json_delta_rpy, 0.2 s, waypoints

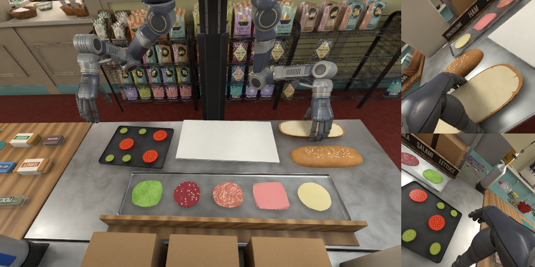R 399 -434 156, 0 0 -100, 100 -9 0, 96, tips 15 -12 123, 21 106 124, 4 106 125, -13 107 122, -28 104 102. L 372 409 18, 0 0 -100, -100 4 0, 96, tips 15 13 123, 21 -106 124, 4 -106 125, -13 -106 120, -28 -104 102. Base. Camera 941 6 617, -67 -7 -74, -5 100 -5

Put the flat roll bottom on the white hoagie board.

{"right": {"position": {"x": -0.1, "y": 0.2, "z": 0.2}}, "left": {"position": {"x": 0.0, "y": 0.0, "z": 0.1}, "grip": 0.89, "thumb": {"thumb_x": 0.0, "thumb_y": -9.7, "thumb_z": 1.8}, "index": {"index_x": 0.0, "index_y": 9.2, "index_z": 1.8}, "middle": {"middle_x": 0.0, "middle_y": 8.7, "middle_z": 1.3}, "ring": {"ring_x": 0.0, "ring_y": 7.6, "ring_z": 1.4}, "little": {"little_x": 0.0, "little_y": 5.3, "little_z": 2.7}}, "base": {"forward": 0.0, "left": -0.1, "turn_left": 0.0}}
